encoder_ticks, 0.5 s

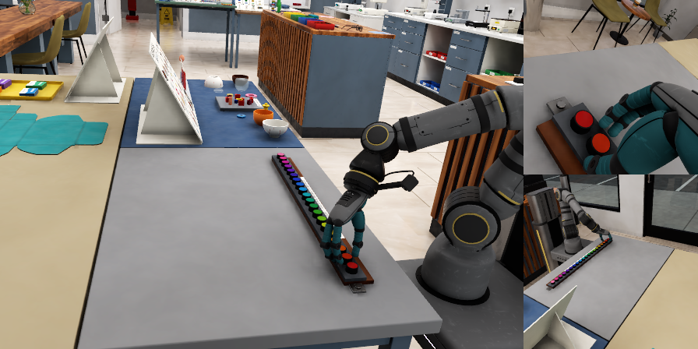R joints 38 -28 19 143 54 53 -63, 342 39 830, -8 24 -97, 95 32 0, 31, tips 12 17 105, 20 61 106, 5 61 105. Torso joints 344. Base. Camera 700 678 1280, -26 -88 -40, -97 25 7
2475,1726,2263,3671,2667,2655,1336,31,12,17,105,20,61,106,5,61,105,344,0,0,2048

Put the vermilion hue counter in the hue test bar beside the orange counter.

2454,1682,2221,3559,2582,2769,1464,44,12,10,105,20,68,106,5,68,105,344,0,0,2048
